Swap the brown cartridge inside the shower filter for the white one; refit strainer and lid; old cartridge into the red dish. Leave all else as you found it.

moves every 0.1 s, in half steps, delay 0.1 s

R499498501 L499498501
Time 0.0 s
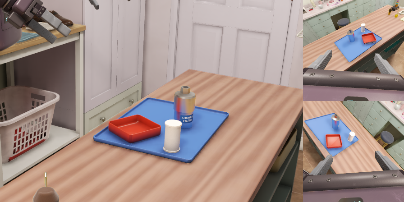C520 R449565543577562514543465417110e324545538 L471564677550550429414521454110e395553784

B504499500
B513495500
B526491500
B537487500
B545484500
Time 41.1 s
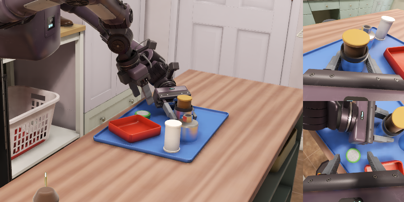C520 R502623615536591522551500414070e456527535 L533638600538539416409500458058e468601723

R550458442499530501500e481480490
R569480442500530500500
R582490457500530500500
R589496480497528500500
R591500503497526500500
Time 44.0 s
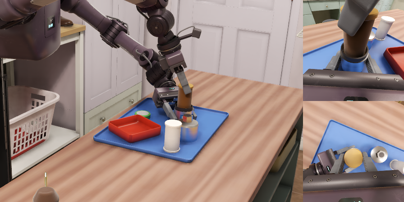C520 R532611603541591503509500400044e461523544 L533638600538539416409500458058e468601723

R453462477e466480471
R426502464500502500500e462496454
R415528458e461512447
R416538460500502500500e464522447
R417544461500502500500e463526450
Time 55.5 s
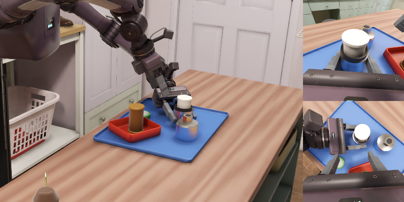C520 R510617607539590519545499411073e453529531 L532638599538539416409500458058e468601723

R451550541499472501500
R462554526500478500500
R471546515501484501500
R478536509501488501500
R487522503
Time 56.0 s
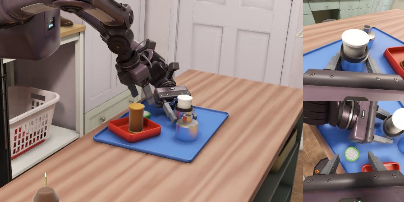C520 R499630615533591527563500422073e457535532 L533638600538539416409500458058e468601723

R494508502500498500500
hold
R499498501
hold
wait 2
R497498500
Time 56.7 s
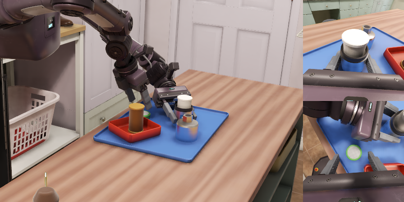C520 R498632615532591527565500424073e457536532 L533638600538539416409500458058e468601723

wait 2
R504512504
R511526509
R509534510
R507536507e516516512
R503530503500500497500e512512511
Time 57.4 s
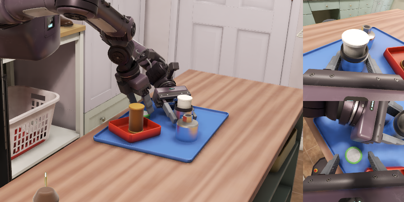C520 R501638617532591527565500424073e461540535 L533638600538539416409500458058e468601723

R499520501
R497510500
hold
hold
R499498501500500500474
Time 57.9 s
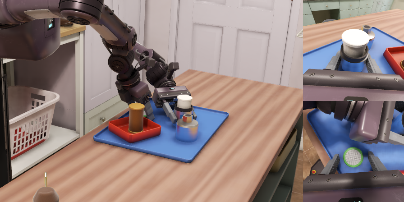C520 R501642617533590527565500424073e462541535 L533638600538539416409500458058e468601723

hold
hold
hold
hold
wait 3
R497476500500502500500
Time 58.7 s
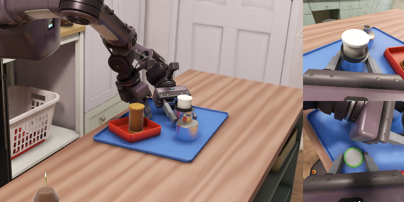C520 R501642617533591527565500424051e462541535 L533638600538539416409500458058e468601723

R497450500500508500500
R500424497500516500500
R503410492500522500500
R515410478499528501500
R529420461499534501500e478458496
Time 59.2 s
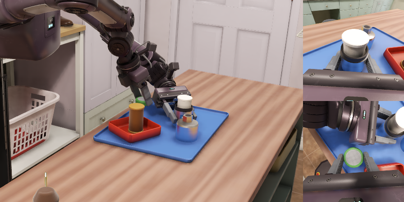C520 R502625616536590523554500416051e457531534 L533638600538539416409500458058e468601723

R550444445500534500500e478472490
R568468437499532499500
R582480454499532499500
R592484480500530500500
R585492499500528500500
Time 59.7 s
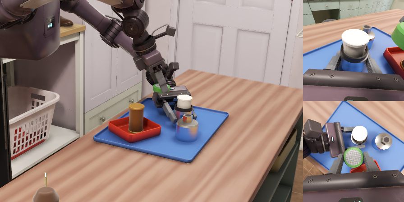C520 R520613602541591511525500403051e457528535 L533638599539539416409500458058e468600723

R566504508499524499500
R538516507499516499500
R513524502500510497500
R501516499500506497500
hold
